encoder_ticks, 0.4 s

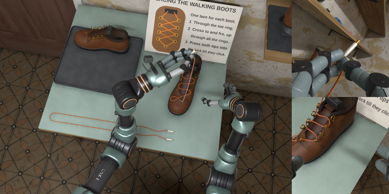R joints 61 -2 81 24 -108 59, 700 -123 963, 49 42 -76, 71 -70 7, 102, tips 0 -61 146, 12 59 147, -12 58 147. L joints 68 -10 101 35 -70 109, 636 29 1303, 72 -66 22, -67 -57 47, 0, tips 0 5 147, 12 -4 148, -12 -5 148. Torso joints 490. Base. Camera 150 20 2144, 35 11 -93, 31 -95 1
2747,2021,2970,2323,825,2723,102,0,-61,146,12,59,147,-12,58,147,2824,1930,3195,2452,1246,3293,0,0,5,147,12,-4,148,-12,-5,148,490,0,0,2048

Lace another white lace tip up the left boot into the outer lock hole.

2747,2021,2970,2322,824,2724,75,0,-50,146,12,39,147,-12,39,147,2784,2116,3133,2614,1392,3275,0,0,-3,144,12,2,145,-12,-1,146,490,0,0,2048
